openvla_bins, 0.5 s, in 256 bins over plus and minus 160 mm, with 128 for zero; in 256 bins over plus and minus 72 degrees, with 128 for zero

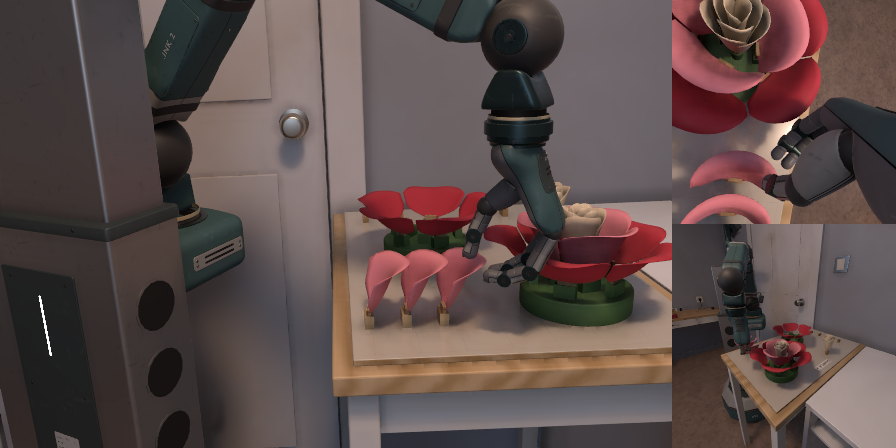R 164 39 679, -49 71 51, 72 66 -22, 18, tips 15 30 124, 21 63 125, 4 63 125. Base. Camera 329, -5 -96 -27

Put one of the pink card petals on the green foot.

120 135 135 128 128 128 10 128 133 128 128 123 128 128 122 128 128 128 128
